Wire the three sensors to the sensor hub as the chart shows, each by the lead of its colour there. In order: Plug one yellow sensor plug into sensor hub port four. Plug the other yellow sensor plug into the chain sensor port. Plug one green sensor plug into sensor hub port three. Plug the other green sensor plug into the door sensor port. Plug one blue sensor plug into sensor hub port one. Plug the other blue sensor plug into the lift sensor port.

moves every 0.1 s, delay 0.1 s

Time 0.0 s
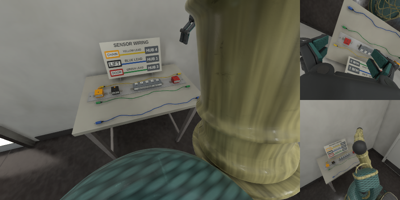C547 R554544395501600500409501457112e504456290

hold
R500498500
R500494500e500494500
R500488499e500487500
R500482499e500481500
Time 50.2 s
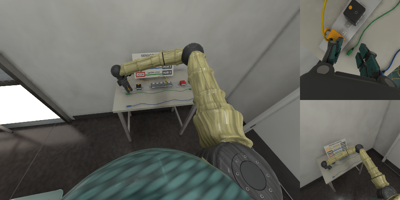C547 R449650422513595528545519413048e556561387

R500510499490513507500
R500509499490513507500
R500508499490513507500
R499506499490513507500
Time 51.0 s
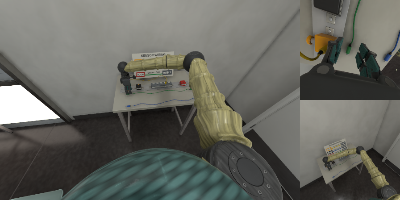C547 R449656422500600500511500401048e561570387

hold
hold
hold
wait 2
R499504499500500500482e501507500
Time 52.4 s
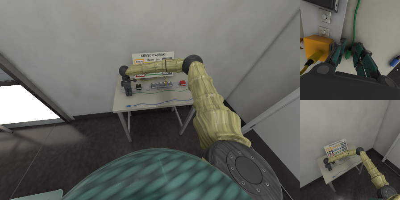C547 R448664421500600500511500401030e561575387

hold
R500500499500500500470
hold
hold
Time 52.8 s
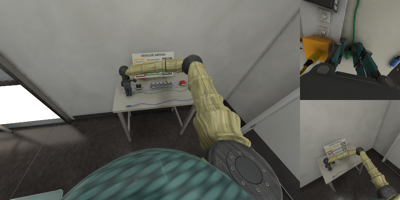C547 R448664421500600500511500401014e561575387

R499500500
hold
hold
hold
R500494500
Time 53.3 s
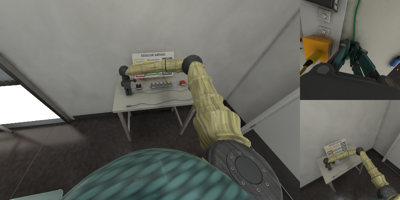C547 R448664421500600500511500401012e560575387

R501486500501499500500
R505473502503495498500
R508464503506491495500
R510458505509488493500
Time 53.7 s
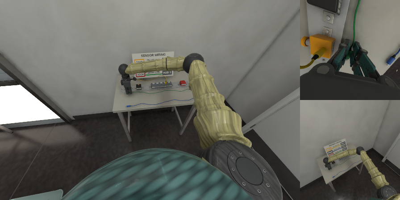C547 R450656422502600504516503401012e562568387

R512457505510487492500e505472497
R514457506510486492500e508473496
R516458506511486492500e510473495
R521461506511486492500
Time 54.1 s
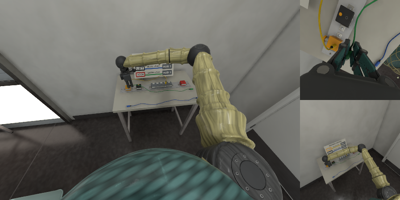C547 R456637425510598520537515408012e566556385

R525466505511486493500
R531471505512486493500
R534477505512486493500
R536482505512487493500
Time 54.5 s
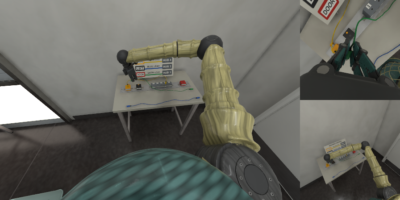C547 R468623427513591540557525422012e579547381

R537486504512487493500
R539490503513487493500
R539493502513488493500
R539495502514488493500e542506483
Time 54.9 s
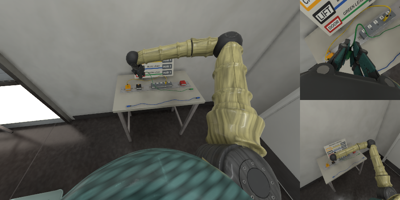C547 R484618429512580559574532441012e596545374

R539497502514488493500
R539499501514489494500
R539500501514490494500
R538503500515490493500
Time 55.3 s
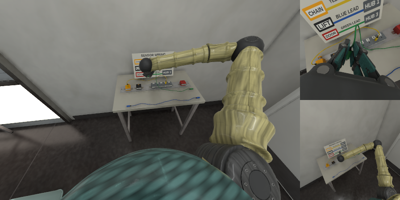C547 R501616430507565576586534463012e615549365

R538507499515490492500
R536512499515491493500
R534518499516491493500
R528526498516492492500
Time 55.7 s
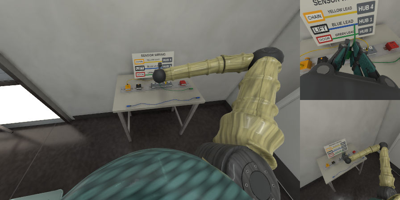C547 R518620430501546589594530483012e632559354

R522531498516493491500
R515534503516493491500
R510535510516493491500
R505530519516494490500
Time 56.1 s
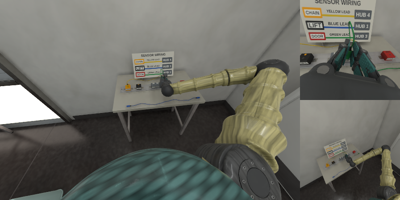C547 R527634430495524597598519500012e635567352

R500521526515495490500
R496512526512495492500
R495505522509496493500
R496501516506498495500
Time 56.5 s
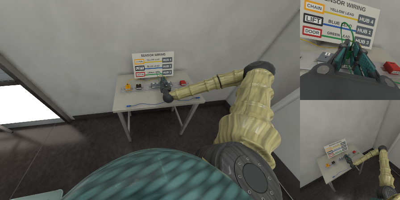C547 R527642441489505599599505511012e628570359

R498500509504499497500
R498500504
hold
hold
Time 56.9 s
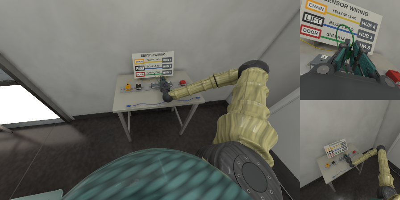C547 R526642444488500599599500512012e626570360

hold
hold
hold
hold
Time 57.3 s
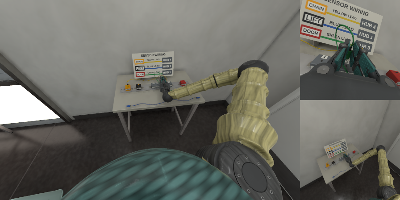C547 R526642444488500599599500512012e626570360

R500500500
R501502500
R501504500
R501504500
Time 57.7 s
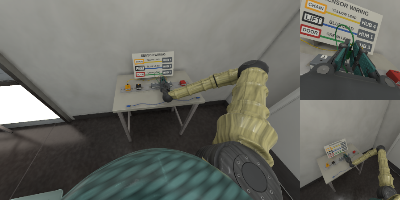C547 R526643445488500599599500512012e626570360

R501504500
R501504500
R501504500
R501504500
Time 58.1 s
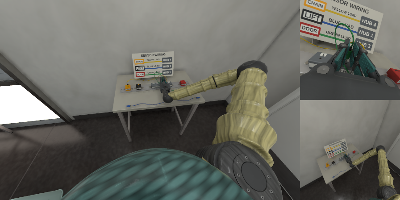C547 R527645445488500599599500512012e626571361

R501504500
R501504500
R500505500
R500505500
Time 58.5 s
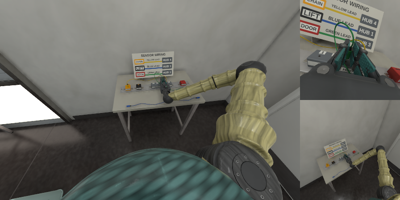C547 R528647445488500599599500512012e625572361

R500504500
R499504499
R500505499
R500506500
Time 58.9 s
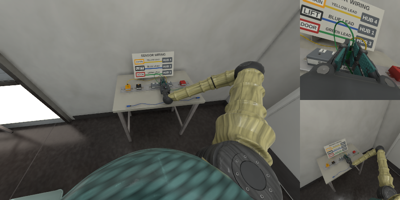C547 R528649445488499599599500512012e624572362

R500507500
R500508500
R500509500
R500510500
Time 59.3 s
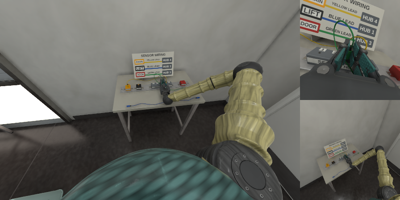C547 R528651445488499599599500512012e623573363

R500508500
hold
hold
R500504500
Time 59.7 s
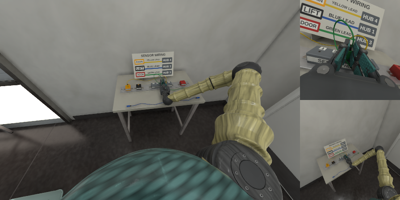C547 R527651445488498599599500512012e623573364

R500500500
R500499499
R500498499
hold
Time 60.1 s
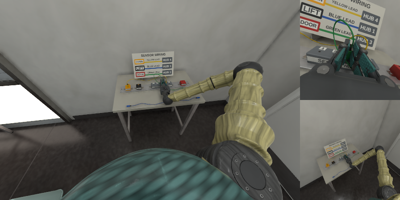C547 R527651445488500599599500512012e624573362

hold
R499499499
hold
hold
R500499499
R500499499500500500515
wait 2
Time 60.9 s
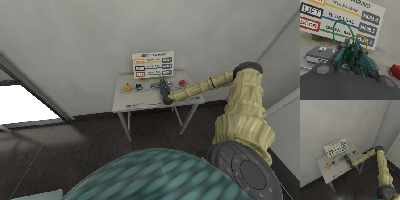C547 R527651445488500599599500512028e624573362

hold
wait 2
R500498497
R500496493
R501494488
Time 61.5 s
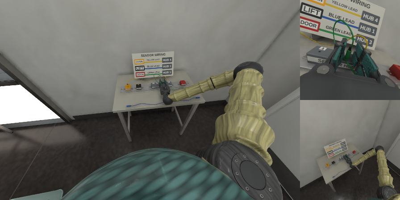C547 R528650444488500599599500512027e624573362

R503492484500500499500
R506486483497502496500
R507480484493504492500
R508477488489505489500
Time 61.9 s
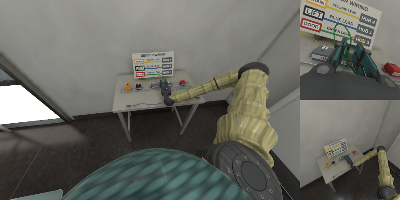C547 R529645437490504599599497510027e630570357

R510475493487505488527
R511475497486504489500
R511475499485503490500
R514476500484502490500
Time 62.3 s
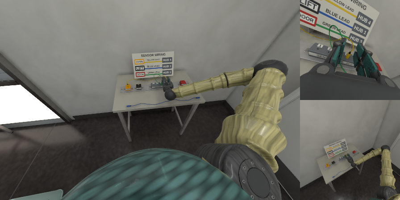C547 R534635435499525597598481506052e639563348

R518479501484500491500
R522483501483498492500
R524488502483497493500
R525491502484495493500
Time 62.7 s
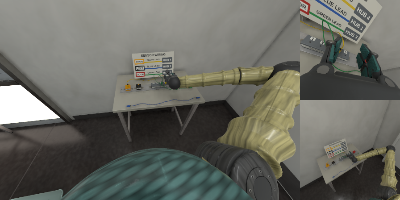C547 R543627435503548588595470513054e648563337

R527494502484493494500
R528497501485491495500
R528499501485489495500
R527500501486488495500
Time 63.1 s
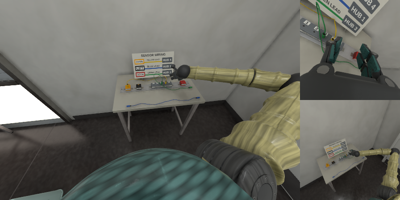C547 R555625436498567574589468531054e657572326

R527501502487488495500
R527502502488487495500
R528503502488486495500
R528504501489486495500
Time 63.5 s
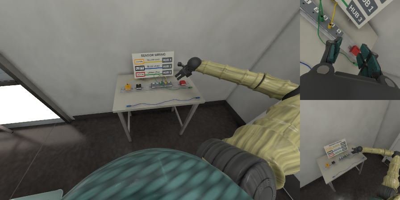C547 R568625437490580559579470554054e661579319

R527505501490486494500
R526508501490486494500
R525509502490485495500
R525511502491485495500
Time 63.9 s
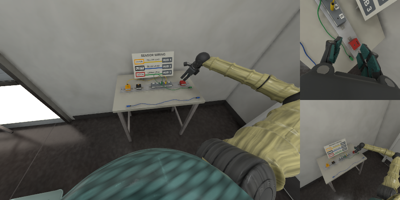C547 R580629438486589542562475574054e661581317

R524513501491485494500
R521517500491485494500
R518519500492485494500
R515523500492484493500
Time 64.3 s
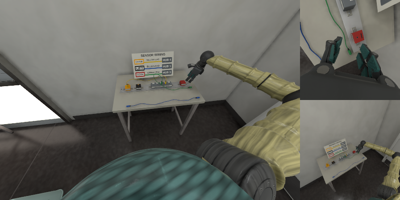C547 R590635438485595526541482589054e659578319

R511524500493484493500
R507525499493485493500
R505525498493484493500
R503523498494484493500
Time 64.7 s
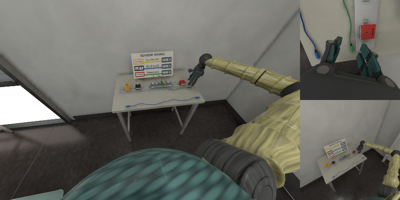C548 R593647437490599512517490598054e653571325

R501520498494484493500
R499513498494486493500
R498507498496489494500
R498503498498493497500
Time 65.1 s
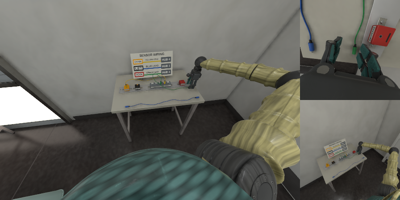C548 R593655436498600501494499600054e646565331

hold
hold
hold
hold
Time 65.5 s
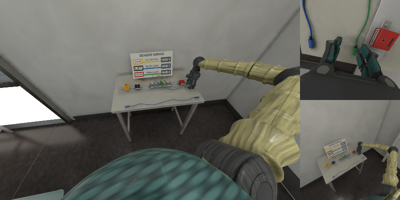C548 R593656436499600500490500599054e646564332

hold
hold
hold
hold
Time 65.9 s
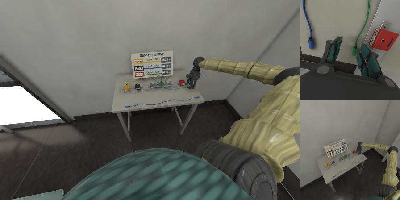C548 R594655437499600500490500599054e647564333

R501502499
hold
R501502500
hold
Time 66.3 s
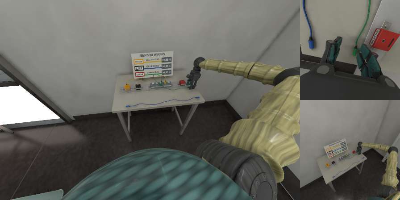C548 R595656437499600500490500599054e648565333

hold
R500497504500499499472
R499494509
R498492512500499500500
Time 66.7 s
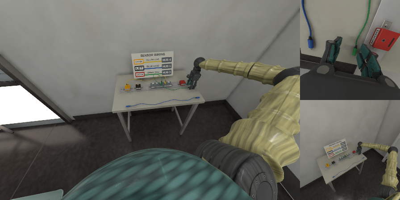C547 R596655439500600500489500599044e647563336

R498493510500499500500
R499495506500499500500
hold
R499502499
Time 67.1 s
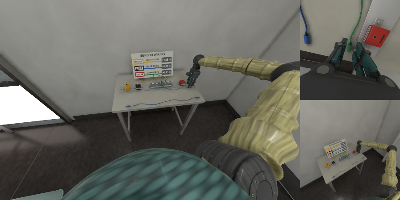C548 R595653443500600500488500599026e644561337

R499505499
R499509499
R499511499
R499512499
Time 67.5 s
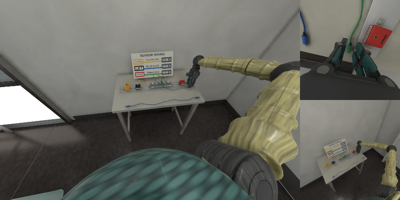C548 R595656443500600500488500599026e644561338

R499512499
R499510499
R499508499
R499505499
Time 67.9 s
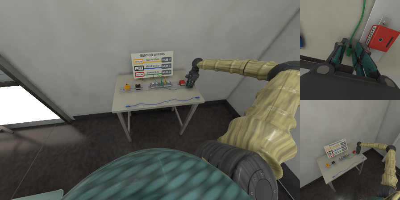C548 R595661442500600500488500599026e642561339

R499503499
R499501498
R499501497
R499502497
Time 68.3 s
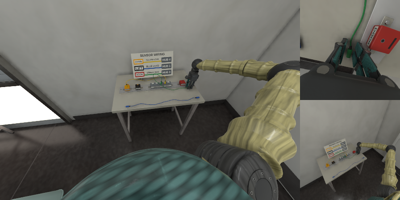C548 R595662442500600500488500599026e643562339

R500504496
R500505496
R500504497
hold
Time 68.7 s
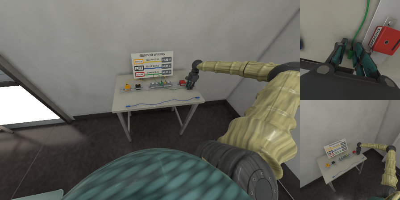C548 R595663441500600500488500599026e644562339

hold
R499502499500500500490
R499502499500500500490
R500502499500500500478
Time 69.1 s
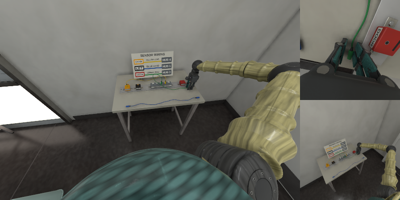C547 R596663441500600500488500599016e644562339

hold
hold
hold
hold
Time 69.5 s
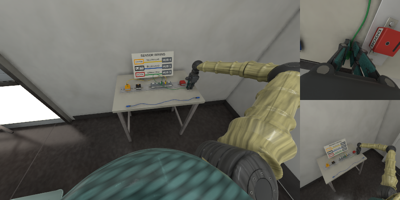C547 R597663442500600500488500599012e645563339

hold
R500499500
R500496500500501501500
R500491502502505503500
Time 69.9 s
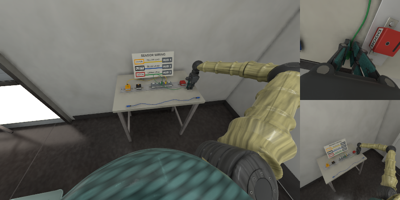C547 R597663442500600500488500599012e646563339

R500486503504510504500
R499484504505514505500
R497483505506516507500
R497483505506516507500
